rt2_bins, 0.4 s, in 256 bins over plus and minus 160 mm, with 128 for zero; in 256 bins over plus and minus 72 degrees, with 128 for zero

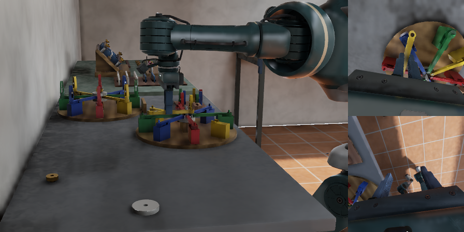R 499 -235 178, 1 0 -100, -46 -89 0, 69. L 448 290 108, 0 0 -100, 89 -46 0, 11. Base. Camera -636 1100 427, 77 -59 -24, -61 -79 0

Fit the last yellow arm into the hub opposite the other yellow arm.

0 128 128 128 128 128 128 95 120 90 128 128 128 99 255 128 128 128
